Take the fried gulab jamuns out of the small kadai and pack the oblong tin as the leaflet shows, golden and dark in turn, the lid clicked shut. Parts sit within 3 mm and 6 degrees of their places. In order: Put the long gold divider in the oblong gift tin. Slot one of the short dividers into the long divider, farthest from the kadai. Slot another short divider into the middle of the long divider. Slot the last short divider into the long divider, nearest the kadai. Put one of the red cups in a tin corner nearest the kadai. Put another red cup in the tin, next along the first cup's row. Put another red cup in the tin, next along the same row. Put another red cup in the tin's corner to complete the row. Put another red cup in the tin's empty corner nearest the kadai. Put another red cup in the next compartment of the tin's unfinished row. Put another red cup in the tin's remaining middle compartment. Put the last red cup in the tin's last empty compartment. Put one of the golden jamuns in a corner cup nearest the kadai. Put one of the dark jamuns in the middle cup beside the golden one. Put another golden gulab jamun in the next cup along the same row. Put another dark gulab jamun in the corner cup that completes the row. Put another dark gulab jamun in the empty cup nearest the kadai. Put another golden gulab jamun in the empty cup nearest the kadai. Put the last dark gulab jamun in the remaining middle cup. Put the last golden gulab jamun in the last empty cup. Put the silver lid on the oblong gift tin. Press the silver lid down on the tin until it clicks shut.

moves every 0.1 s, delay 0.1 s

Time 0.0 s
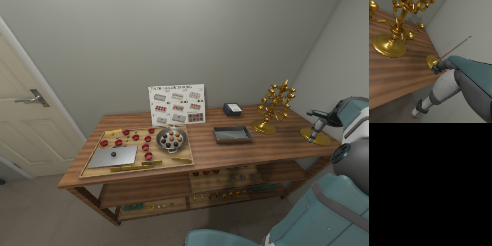C539 R662606358500600501572500569096t515488623i521606624m504606625e581545274

hold
B500500502
B499500508
B499500517
B498500526
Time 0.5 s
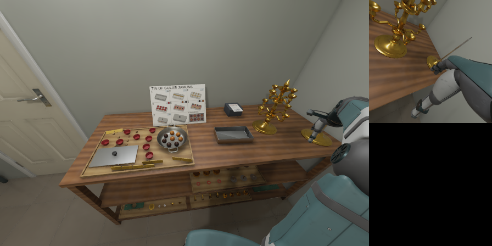C539 R662606358500600501572500569096t515488623i521606624m504606625e581545274

R499500501 B498500534
B497500541
B497500548
B496500555
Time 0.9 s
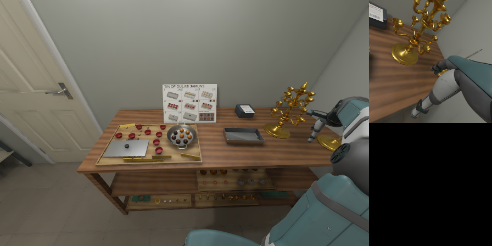C539 R662606359500600501572500569096t515488623i521606624m504606625e581545274

B496500562
R499500500 B495500568
B495500572
B494500576
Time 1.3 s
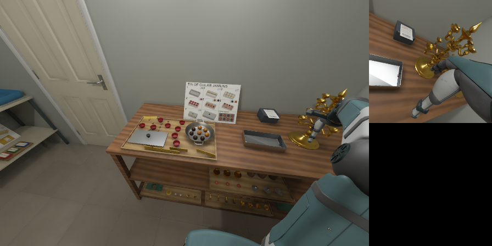C539 R661606359500600501572500569096t515488623i521606624m504606625e582544274

B494500580
B494500583
R500500501 B494500585
R500500501 B494499586
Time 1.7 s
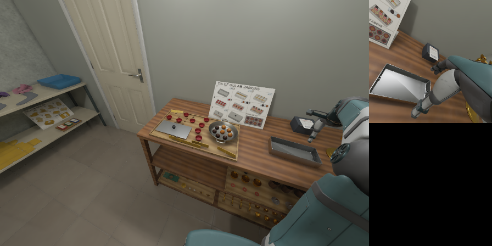C539 R662606359500600501572500569096t515488623i521606624m504606625e582544273

B494499586
B494499585
B494499584
B494499580
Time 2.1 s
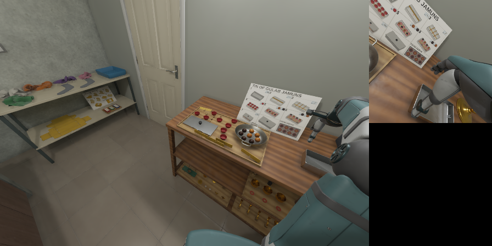C539 R662606359500600501572500569096t515488623i521606624m504606625e582545274

B495499577
B495499574
B495500569
B495500563
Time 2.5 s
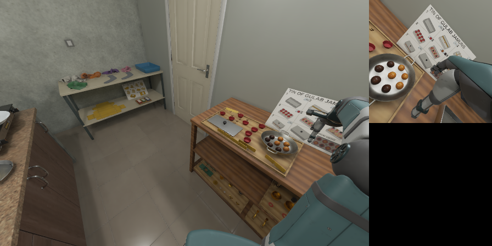C539 R662606359500600501572500569096t515488623i521606624m504606625e582545274

B496500556
R500500500 B497500550
B497500543
B497500536
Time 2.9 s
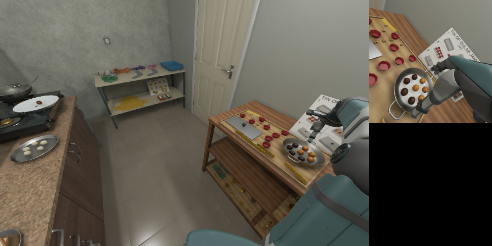C539 R662606359500600501572500569096t515488623i521606624m504606625e581545274

B498500528
R501500500 B499500519
B500500510
R501500499 B503500503
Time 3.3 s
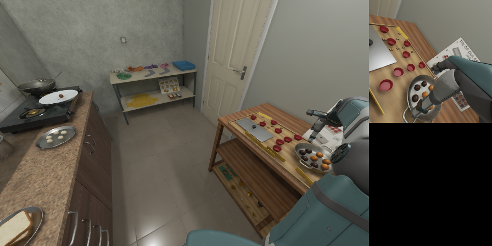C539 R662606359500600501572500569096t515488623i521606624m504606625e581544274

B512500500
B525500500
B540500500
B551500500
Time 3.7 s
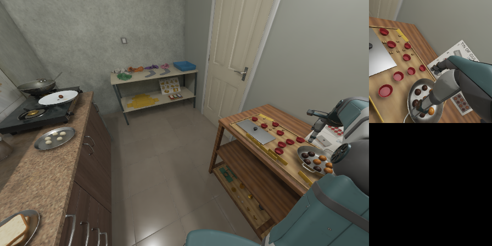C539 R662605359500600501572500569096t515488623i521606624m504606625e580545273

B558500500
B561500500
B561500500
B556500501
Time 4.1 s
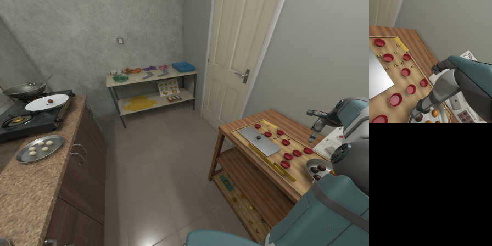C539 R662606358500600501572500569096t515488623i521606624m504606625e580545271

B548500501
B537500500
B523500500
B509500499
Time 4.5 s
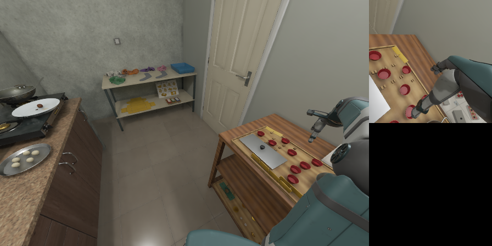C539 R662606358500600500572500569096t515488623i521606624m504606625e580545272

B501500494
B499500484
B501500472
R501501500 B502500462
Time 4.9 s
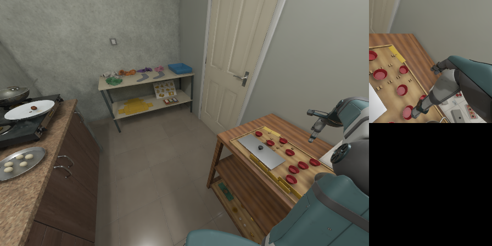C539 R662605358500600500572500569096t515488623i521606624m504606625e580545274

B502500453
R501500499 B502500445
B503500437
B503499431
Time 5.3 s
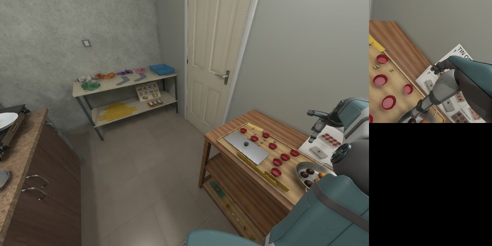C539 R662606358500600500572500569096t515488623i521606624m504606625e580545275

R500500500 B503499425
B504499422
B504499419
B504499418
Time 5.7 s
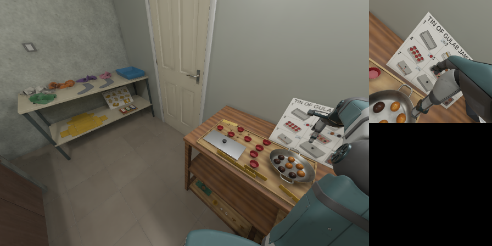C539 R662606358500600500572500569096t515488623i521606624m504606625e579545275

B504499417
B504499419
B504499422
B503499427
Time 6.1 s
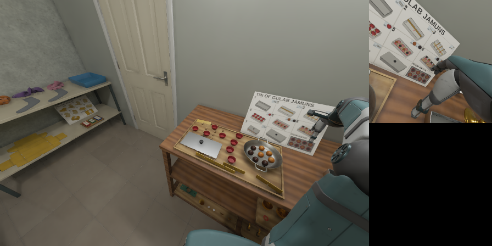C539 R662606358500600500572500569096t515488623i521606624m504606625e579545275

B503499432
B502499439
B502499446
B502499454
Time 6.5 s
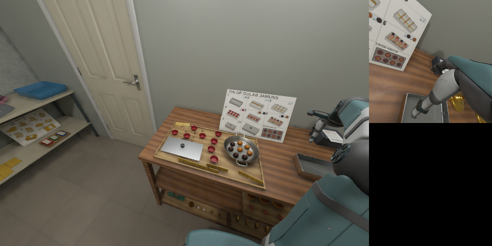C539 R662606358500600500572500569096t515488623i521606624m504606625e580545275

R500500500 B502499464
B501500475
R499500500 B500500485
R499499500
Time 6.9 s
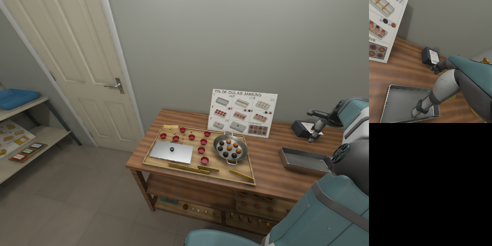C539 R662606358500600500572500569096t515488623i521606624m504606625e580545274

hold
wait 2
R500500500
Ri499500500m500490500
Ri497500500m500466493
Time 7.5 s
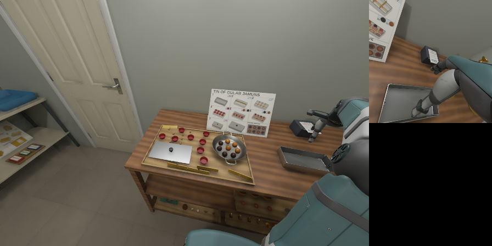C539 R662605358500600501572500569096t515488623i521606624m504606625e581544274

Ri495500500m501445471
Ri495500500m502450457
Rm502472461
hold
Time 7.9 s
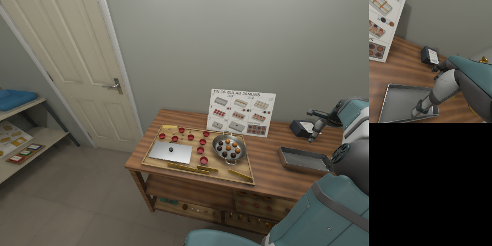C539 R662605358500600501572500569073t515488623i516605624m505547591e581544274

Rm500497491
Rm500500494
Rt511504501i505496501m499494496
Rt517510501i506493502m500499491
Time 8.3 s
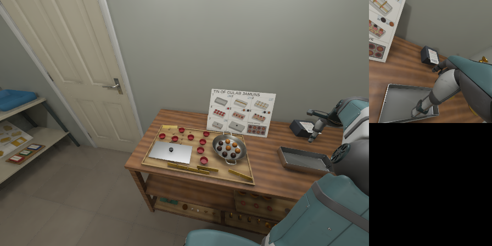C539 R662605358500600501572500569071t515488623i515605624m506543575e581544274

Rt516522502i506482504m500499491
Rt511530502i505482503m500500491
Rt507532500i503482502
Rt505531497i501482500
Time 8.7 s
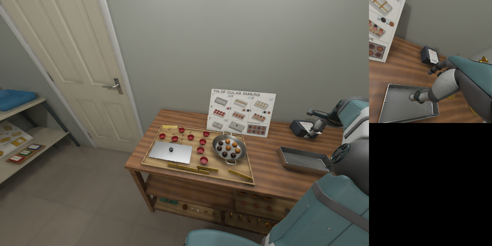C539 R662605358500600501572500569036t534513626i523587628m506541566e581544274

Rt505531493i499482499m500500499
Rt505524493i498483498
Rt504515494i498483496
Rt504506497i498484496
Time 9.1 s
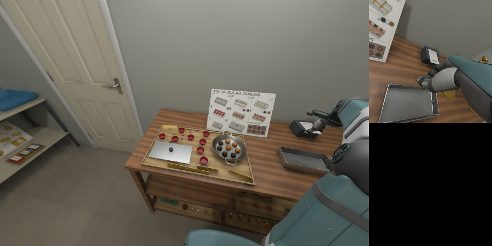C539 R662605358500600501572500569000t540547620i522565627m506540564e581544274

Rt504502498i499486496
Rt504500499i499490497
Rt504500499
R498500500t504500499
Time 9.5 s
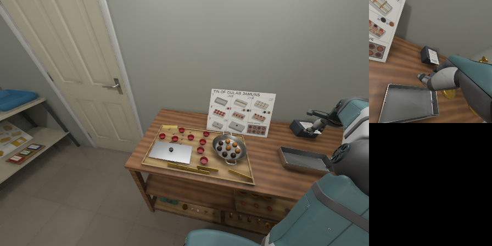C539 R662605358500600501572500569000t545551617i521549622m506540564e581544274

R488502499498497501500
R474505497496494501500
R460507496494490501500
R450509495492487502500
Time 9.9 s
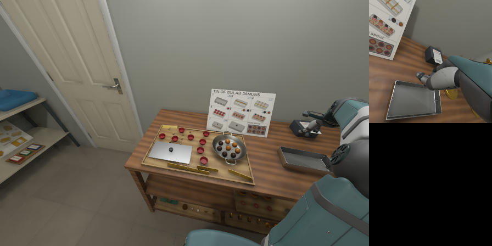C539 R655607357499600497568503573000t548551616i520547621m506540564e578543273

R441512495490485503500
R435513495490483503500
R431513495490481503500
R430513495489480503500
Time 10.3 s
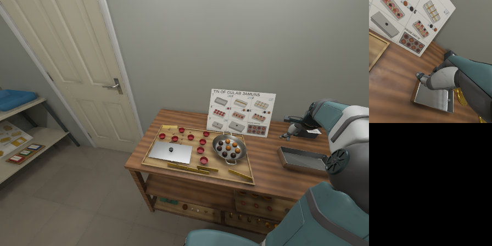C539 R630612354499599483549515586000t548551616i520547621m506540564e569539268

R430513495489479503500
R429513495489478502500
R428513495489476502500
R428514495489475502500
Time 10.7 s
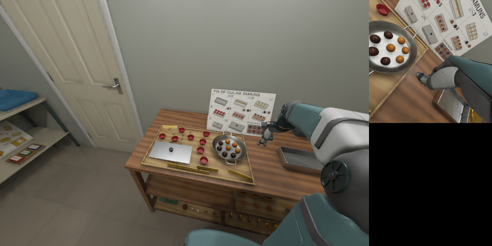C539 R602618350504595469520530593000t548551616i520547621m506540564e561537263

R427514495490474501500
R427514495490474501500
R426514494490473501500
R426514494490472500500
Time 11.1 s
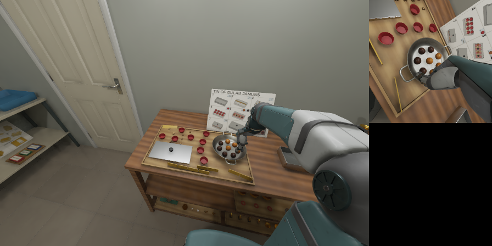C539 R574623347517590459484544589000t548551616i520547621m506540564e556536261

R426513493490471500500
R426513492490470499500
R426512492490470499500
R428510491490471498500
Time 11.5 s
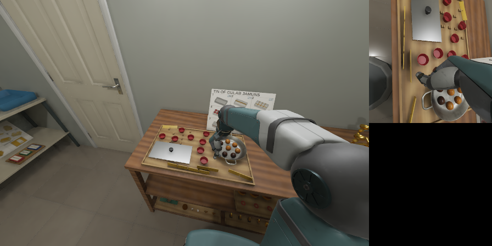C539 R545629344536583458451555567000t548551616i520547621m506540564e552537265

R434510491491473498500
R443511493493476498500
R456512495494481498500
R468511496496486499500
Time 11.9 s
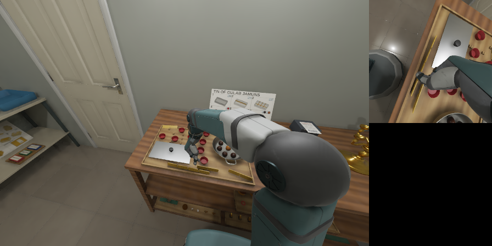C539 R520633340553577465433564538000t548551616i520547621m506540564e544540273

R483507498498493499500
R495503500
R500501501500500500500
R501500501
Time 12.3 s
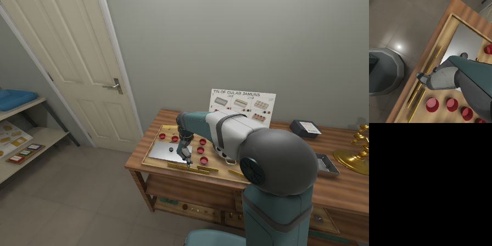C539 R513635340557576468430565529000t548551616i520547621m506540564e539542277

hold
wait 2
Re499496502
R500501500
Re498493503
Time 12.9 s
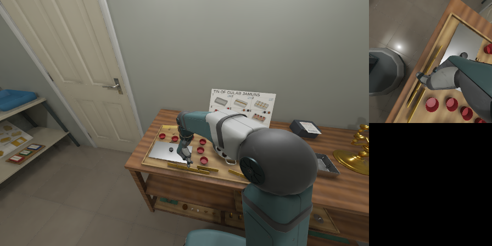C539 R513636340557576468430565529000t548551616i520547621m506540564e539542278

Re498492504
Re498489504
Re498490505
Re498489505
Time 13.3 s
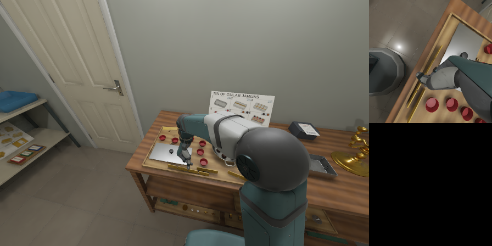C539 R513640340557576468430565529000t548551616i520547621m506540564e538543279

Re497488506
Re497486507
Re497485507
Re496485508
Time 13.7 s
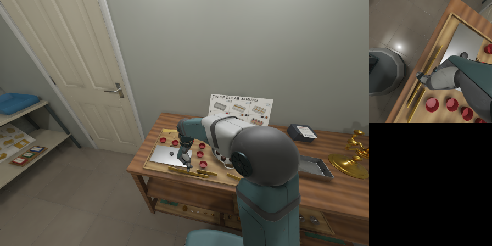C539 R513647340557575468430565529000t548551616i520547621m506540564e537544282

Re496485509
Re496484509
Re496485510
Re496485510
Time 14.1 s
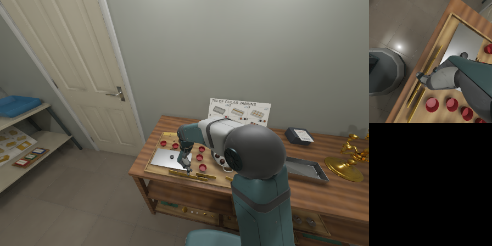C539 R513655340557575468430565529000t548551616i520547621m506540564e535546286

Re496485510
Re495485510
Re495486511
Re495486510
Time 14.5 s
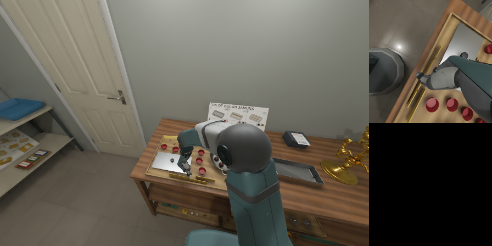C539 R513664340557575468430565529000t548551616i520547621m506540564e533549290

Re495487510
Re495487510
Re495488511
Re495488511
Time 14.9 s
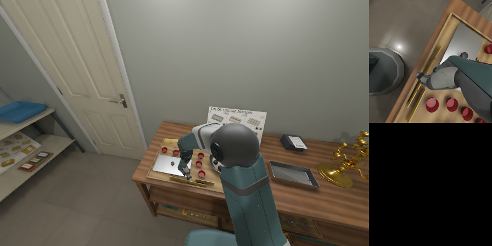C539 R513673340557575468430565529000t548551616i520547621m506540564e531553295

Re495488511
Re495489511
Re495489510
Re495490510
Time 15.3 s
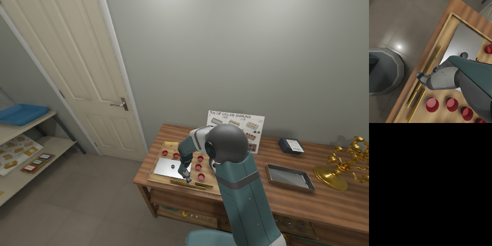C539 R513683340557575468430565529000t548551616i520547621m506540564e529557299

Re495490510
Re495490510
Re495491510
Re496492509
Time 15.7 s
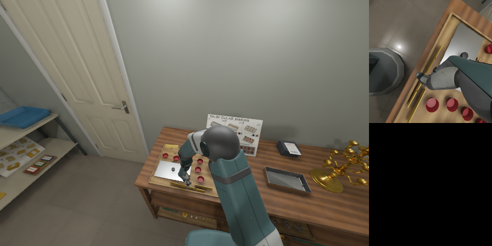C539 R513692340557575468430565529000t548551616i520547621m506540564e527562304

Re497493507
R501499499e498494505
Re498495504
Re498496504
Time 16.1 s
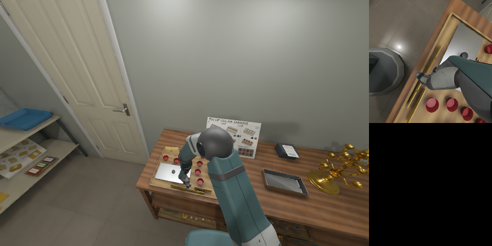C539 R513699340557575468430565529000t548551616i520547621m506540564e525567307

hold
Re499498502
R500499500
hold
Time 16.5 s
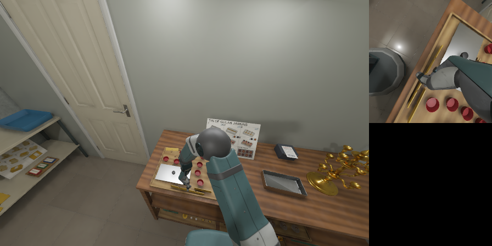C539 R513702340557575468430565529000t548551616i520547621m506540564e525568309

hold
hold
R504511503
R507522506
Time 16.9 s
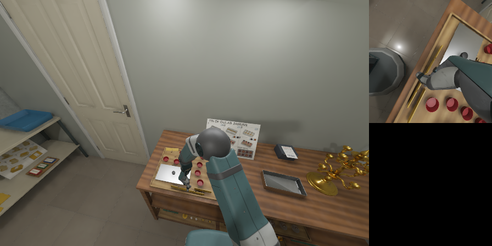C539 R513702340557576468430565529000t548551616i520547621m506540564e525569309

R506527506
R503525503
R501520499
R500515498500499500500
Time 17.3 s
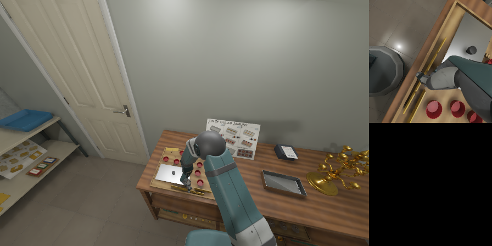C539 R516713342557575468430565529000t548551616i520547621m506540564e524576314

R500508498
R500503499
hold
hold
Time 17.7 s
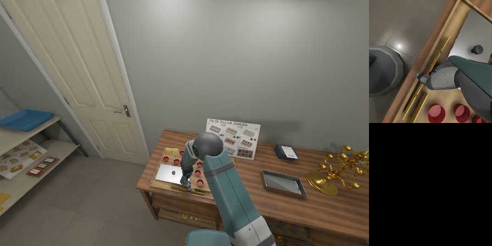C539 R516716341557575468430565528000t548551616i520547621m506540564e523579316

Rt489502502
Rt483502502
Rt484502502
Rt490501501
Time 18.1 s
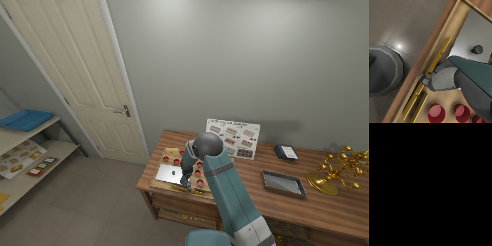C539 R515716341557575468430565528000t537552618i520547621m506540564e523579316

Rt487502500
Rt489503499i501499499
Rt490504498
Rt492505497i501498498
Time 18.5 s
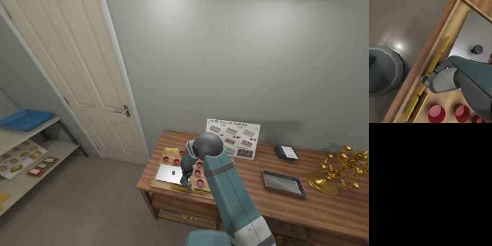C539 R515716341557575468430565528000t534552618i521548621m506540564e523579316

Rt493505497
Rt495506498i500498499
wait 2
R500499500
R500496500
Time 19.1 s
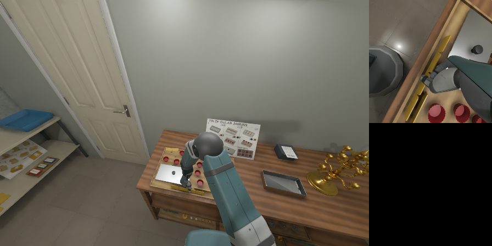C539 R516716341557575468430565528000t536552617i521548621m506540564e523579316

R500490500
R500483500
R501473500
R504465500
